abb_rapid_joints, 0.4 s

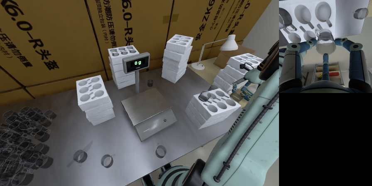R joints 69 29 76 8 73 59, 207 -519 1074, -1 1 -100, -64 -76 0, 53, tips 0 -34 146, 30 18 146, -28 18 146. Torso joints 257. Base. Head -22 47. Camera 48 180 1505, 63 -26 -73, -38 -93 0
MoveAbsJ [68.9,29.0,75.6,8.4,72.9,58.9], vmax, fine, tool0;
g_MoveTo 52.7;
Set_thumb [0.0,-34.3,146.4];
Set_index [30.4,18.1,146.4];
Set_middle [-28.3,17.6,146.1];
Set_torso [257.2];
Set_base [0.0,0.0,0.0];
Set_head [-22.2,47.0];

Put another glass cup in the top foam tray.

MoveAbsJ [68.3,30.5,80.0,8.7,66.9,58.9], vmax, fine, tool0;
g_MoveTo 38.0;
Set_thumb [-1.0,-25.3,144.2];
Set_index [17.4,10.9,142.4];
Set_middle [-15.5,11.3,142.1];
Set_base [0.1,0.0,0.0];
